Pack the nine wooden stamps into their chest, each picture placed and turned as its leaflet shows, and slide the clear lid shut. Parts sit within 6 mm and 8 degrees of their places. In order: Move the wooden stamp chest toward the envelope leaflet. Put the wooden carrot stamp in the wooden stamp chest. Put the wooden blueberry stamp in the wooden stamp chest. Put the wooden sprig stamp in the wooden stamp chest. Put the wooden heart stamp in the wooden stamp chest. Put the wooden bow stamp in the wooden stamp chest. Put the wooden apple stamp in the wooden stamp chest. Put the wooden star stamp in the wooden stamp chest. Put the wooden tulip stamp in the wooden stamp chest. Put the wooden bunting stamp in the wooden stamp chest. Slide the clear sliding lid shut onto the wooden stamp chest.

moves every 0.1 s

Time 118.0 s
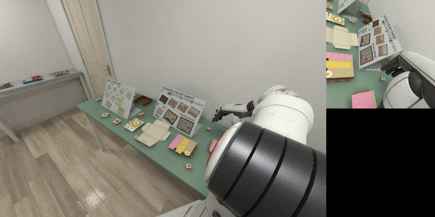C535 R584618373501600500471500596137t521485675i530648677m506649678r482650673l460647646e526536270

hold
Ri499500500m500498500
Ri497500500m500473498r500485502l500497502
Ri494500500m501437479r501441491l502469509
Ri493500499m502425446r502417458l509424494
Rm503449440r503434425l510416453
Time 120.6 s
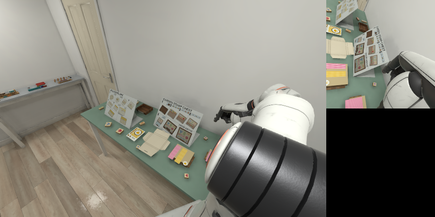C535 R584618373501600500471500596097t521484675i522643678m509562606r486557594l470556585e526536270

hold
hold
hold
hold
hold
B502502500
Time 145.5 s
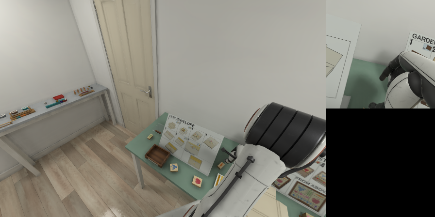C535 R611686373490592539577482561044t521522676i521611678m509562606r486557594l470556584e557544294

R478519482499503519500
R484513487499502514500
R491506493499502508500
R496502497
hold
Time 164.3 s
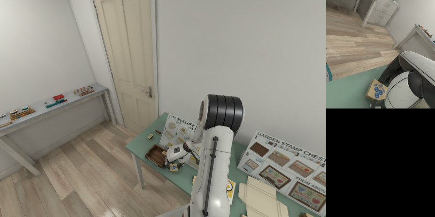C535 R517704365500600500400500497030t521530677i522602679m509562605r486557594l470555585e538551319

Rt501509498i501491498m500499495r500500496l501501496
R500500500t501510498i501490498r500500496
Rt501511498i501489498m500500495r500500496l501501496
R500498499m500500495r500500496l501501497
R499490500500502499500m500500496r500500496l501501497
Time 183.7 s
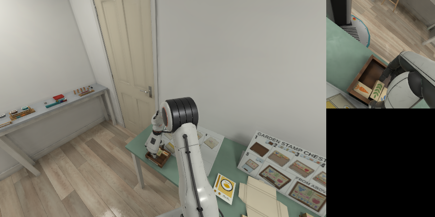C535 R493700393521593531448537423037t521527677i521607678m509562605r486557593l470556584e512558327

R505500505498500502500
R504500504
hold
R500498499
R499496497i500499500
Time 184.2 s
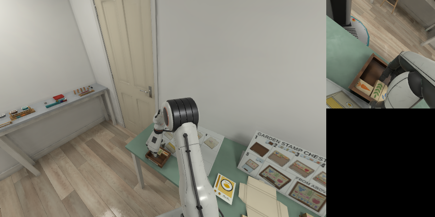C535 R493700394520594529447535423037t521527676i521607678m509562605r486557593l470556584e513560329

R499492497
R500488498
R500488498
hold
hold
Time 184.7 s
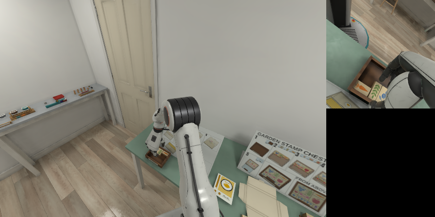C535 R493696394520594529447535423037t521527676i521607678m509562605r486557593l470556584e513557327

hold
hold
R503489498499501500500t500505500i500494500
R507480495498503500500
R518473490496508500500t500505500i500494500
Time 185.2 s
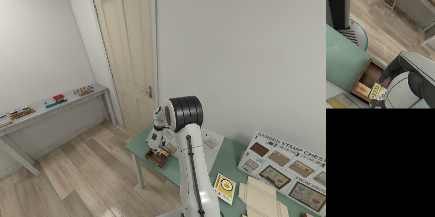C535 R495690392521594526444534424030t521531677i521602678m509562605r486557594l470556584e514555325

R530471482493513499500t500504500i500496500
R540472476490518499500t500501500
R548476471488521499500t501505499i501493498m500500498r500501498l500500498
R553481469487521499500t500499500i500498500m499500501r499500500l500500501
R555485468487521499500t500503500i500496500m499500500r499500500l501500500
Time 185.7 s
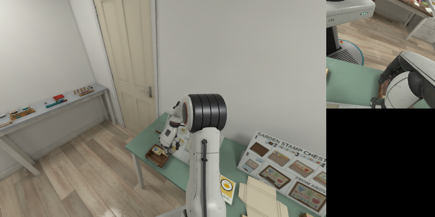C535 R517678378527596503423523440022t522535676i522596677m509562604r486557593l470556583e525549317

R556488466487521499500t500506499i500494499m500500496r500501497l500501497
R555491465487521499500t500500501i500502500m500500501r500500501l500500501
R556492465488520499500t500498501
R557494464489520500500i499505501l500500502
R557495463490519501500t500499500l501500500
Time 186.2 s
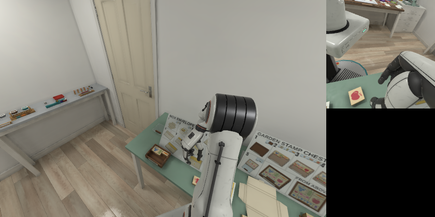C535 R550672356519594470404511474023t521535677i522598678m509561605r486557594l469556585e540547312

R557496462491519502500
R557498463492519502500
R557499463493518501500
R558500461495518501500
R556501461496518501500
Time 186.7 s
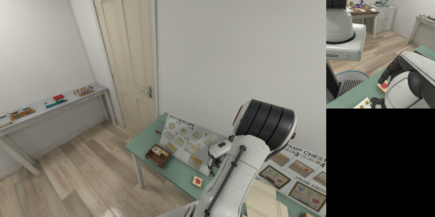C535 R579671335500590457400504509024t521535677i522598678m509561605r486557594l470556584e557549306

R557502460497519501500
R557504460498519500500
R555504461499519499500
R556505459499519498500
R555506458500519497500
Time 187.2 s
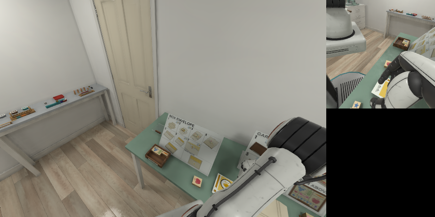C535 R609673314482589459411503546024t521535677i522598678m509561605r486557594l470556584e576555296

R553507459500519497500
R553507458501519496500
R552508457502519495500
R551508456502519494500
R551509456502519493500
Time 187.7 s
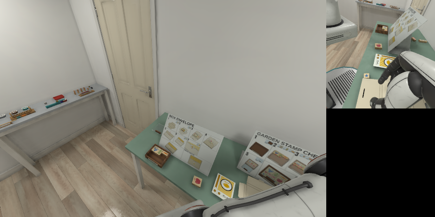C534 R637678291473592471435505576024t521535677i522598678m509561605r486557594l470556584e591564280

R551509456502519492500
R550510456503519491500
R550511455503519491500
R549511456503519490500
R548512456503519489500
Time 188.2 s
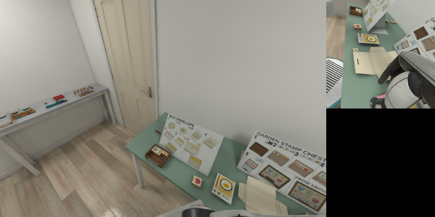C534 R665684268478597487468506595024t521535677i522598678m509561605r486557594l470556584e601577262

R547512456503519489500
R546513456503519488500
R546515456503519488500
R541515461502517489500
R535514466502515489500
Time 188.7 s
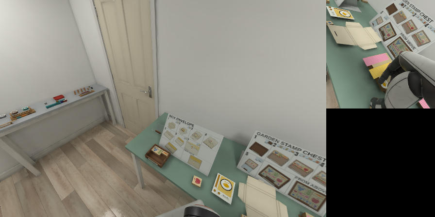C534 R689692246492600499503502600024t521535677i522598678m509561605r486557594l470556584e605593246

R526511475501512491500
R518508482500508493500
R510503493
hold
R500499501
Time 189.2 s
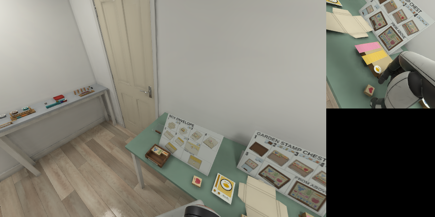C534 R697695240499600500513500599024t521535677i522598678m509561605r486557594l470556584e606599241

R499499501500500499500
hold
hold
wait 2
R498499501
R497499502
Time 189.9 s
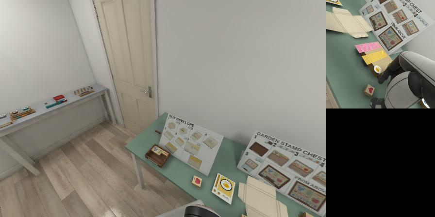C534 R696695240500600500513500599024t521535677i522598678m509561605r486557594l470556584e606598241

hold
hold
hold
R496504504
R493509506
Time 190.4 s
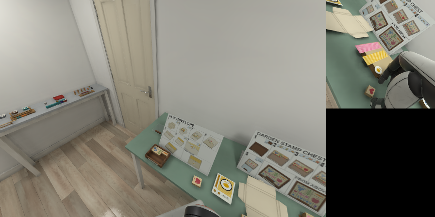C534 R695697241500600501513500599024t521535677i522598678m509561605r486557594l470556584e605597241

R492512506
R494512505
R496512503
R497510502
R498507501
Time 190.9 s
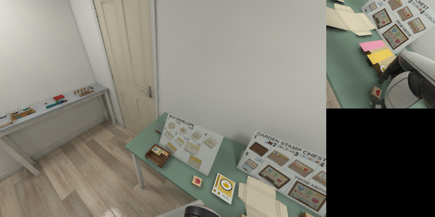C534 R694703243500600501513500599024t521535677i522598678m509561605r486557594l470556584e606597242

R498504500
R499501500
hold
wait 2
Rt500506500i500494500
R499498501500499500500
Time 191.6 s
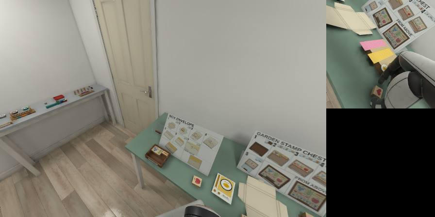C534 R694704242500600501513500599022t521536677i522597678m509561605r486557594l470556584e606598242

Rt500506500i500494500
Rt500505500i500494500
Rt500505500i500494500
Rt499505500i500493500
Rt500501499i500497499
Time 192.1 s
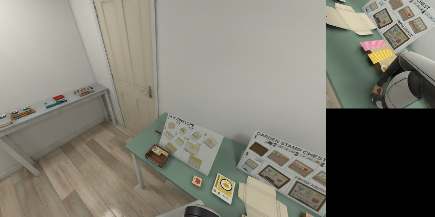C534 R694704243500600501512499599010t522544677i522589679m509561605r486557594l470556584e606598242

Rt500504498i500494498m500500499r500500499
Rt501509497i501492497m500500496r500500496l500500497
Rt501512497i501490497m500499495l501500496
Rm500500495r500500496l501501496
Rm500500495r500500496l501501496
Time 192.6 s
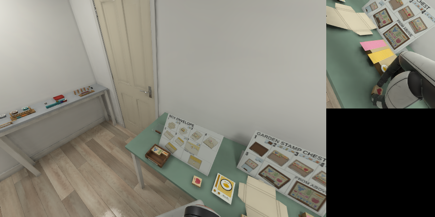C534 R694704243500600501512499599009t521544676i522587678m509561601r486557590l470556581e606598242

R499498501m500500496r500501496
R498490504499499500500m500500496r500501496l500501497
R497481510500498500500m500500496r500501496l500501497
R494472524500495501500m500500496r500501496l500501497
R491470538500492502500m500500496r500501496l500501497
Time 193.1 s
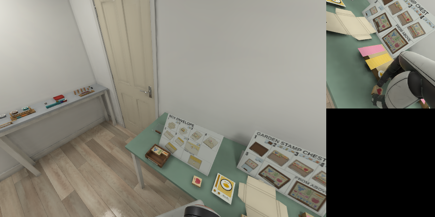C534 R692697247499600500508500600009t521544676i522587678m509562594r486558583l469558575e605593245

R488470552500490503500m500501496l500501497
R486472560501488503500r499502498l500501498
R484474562501487502500m500502498
R483477563501488502500
R482478565501488501500t502510498r500502499
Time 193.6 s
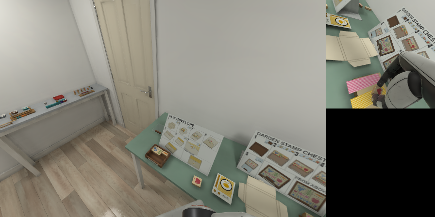C534 R685682278496600500487500599010t521544676i522587678m509564589r485560580l469559572e602580260

R481480565502488500500
R480481564502488500500
R479481564502488499500
R478481565503488498500
R477481564504488497500
